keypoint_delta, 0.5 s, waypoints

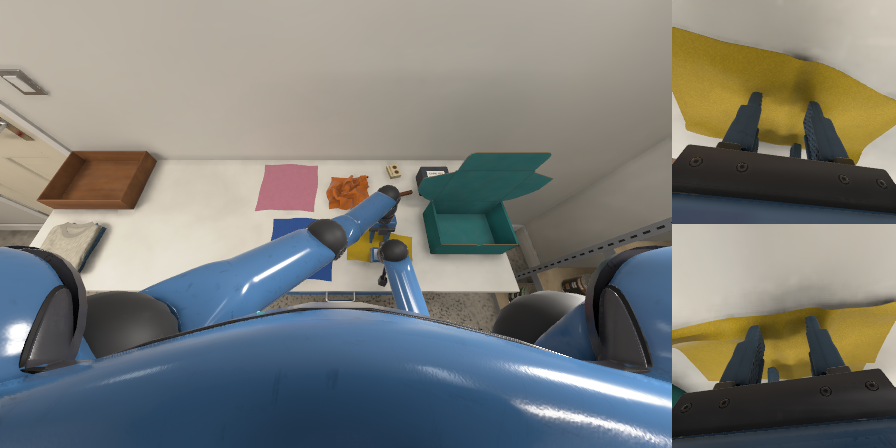R 167 823 278, 1 97 26, -100 0 2, 46. L 168 823 354, -1 97 -26, 100 0 -2, 46. Base. Head 0 63. Camera 846, 0 89 46, 100 0 0

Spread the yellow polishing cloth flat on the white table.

R502508500 L500507499 B500500500
